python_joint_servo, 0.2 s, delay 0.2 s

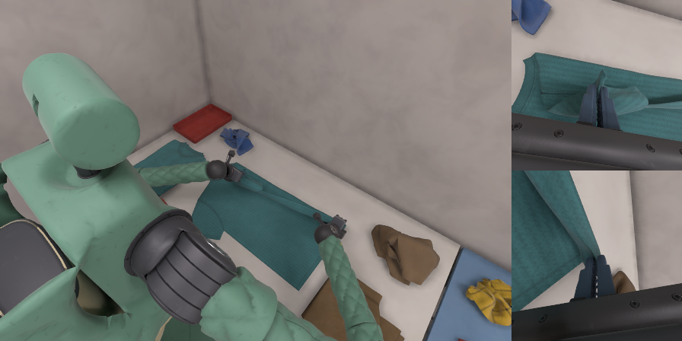R joints 21 52 -53 110 -2 -51 -21, 743 -313 60, 80 0 -60, 60 0 80, 4. L joints 8 39 -39 124 -1 -71 53, 651 195 111, 73 0 -69, 0 -100 0, 4. Torso joints 866. Base. Camera -3 -470 1124, 51 45 -73, 66 -75 0
right.servo_j([0.372, 0.914, -0.928, 1.911, -0.031, -0.882, -0.358])
right.gripper.move(0.004)
left.servo_j([0.145, 0.683, -0.682, 2.161, -0.009, -1.238, 0.928])
left.gripper.move(0.004)
torso.move(0.866)
base.move(0.000, 0.000, 0.000)

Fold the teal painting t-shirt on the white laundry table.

right.servo_j([0.427, 0.916, -0.934, 1.909, 0.059, -0.907, -0.406])
right.gripper.move(0.001)
left.servo_j([0.254, 0.658, -0.658, 2.136, 0.062, -1.277, 0.877])
left.gripper.move(0.005)
